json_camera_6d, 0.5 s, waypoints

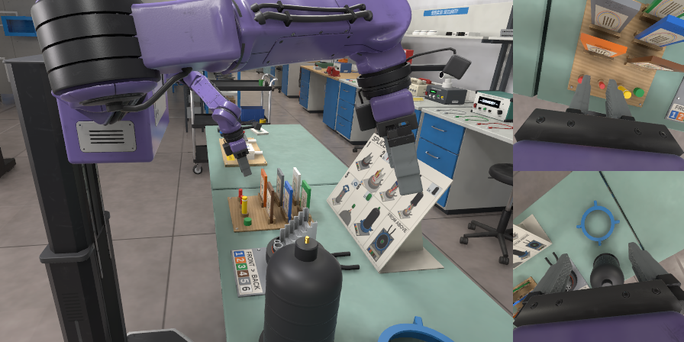R 219 0 514, 31 91 29, -22 37 -90, 94. L -37 -3 1197, 28 86 43, 26 37 -89, 28. Base. Camera 583, 2 -93 -38
{"right": {"position": [0.219, 0.000, 0.514], "rotation": [0.923, -0.218, -0.317, -0.224, 0.365, -0.904], "gripper": 0.094}, "left": {"position": [-0.037, -0.003, 1.197], "rotation": [0.925, -0.360, 0.117, 0.257, 0.369, -0.893], "gripper": 0.028}, "base": [0.000, 0.000, 0.000]}

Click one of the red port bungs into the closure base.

{"right": {"position": [0.219, 0.000, 0.514], "rotation": [0.923, -0.218, -0.317, -0.224, 0.365, -0.904], "gripper": 0.094}, "left": {"position": [-0.063, 0.038, 1.247], "rotation": [0.912, -0.366, 0.186, 0.324, 0.364, -0.873], "gripper": 0.028}, "base": [0.000, 0.000, 0.000]}
